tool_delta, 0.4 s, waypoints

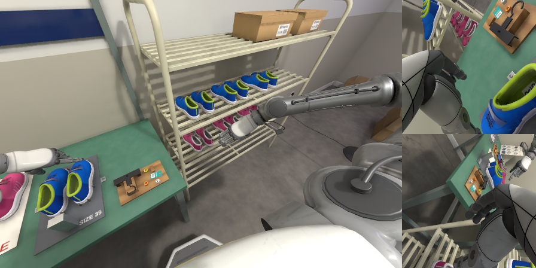R 139 467 418, -24 90 38, -86 -1 -52, 70, tips 12 8 134, 25 94 136, 6 94 136, -11 94 131. L -547 467 276, -23 90 37, -84 0 -54, 73, tips 9 10 133, 17 -112 134, 6 -46 85, -11 -43 73. Base. Camera 624, 0 72 70, 100 0 0

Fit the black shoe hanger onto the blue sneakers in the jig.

R500500500t500500500i500500500m500500500r500500500 L507489499501504500490t502491501i500507501m501499496r500500499 B500500500
